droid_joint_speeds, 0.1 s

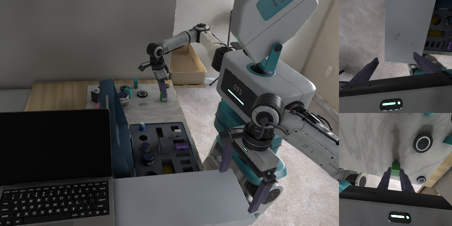R joints 95 104 -102 123 -89 98 25, 216 -460 919, -25 2 -97, -10 -99 0, 31. L joints 128 68 -96 114 116 -111 50, 350 320 1147, 0 0 -100, 0 -100 0, 128. Torso joints 384. Base. Camera 770 664 1749, -38 -70 -61, -91 40 10

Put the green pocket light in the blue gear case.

[0.05, 0.03, 0.14, 0.05, 0.09, 0.16, 0.03, 0.83, 0.00, 0.01, 0.00, 0.00, 0.00, 0.00, 0.00, 0.00, 0.001, 0.000, 0.000, 0.00]
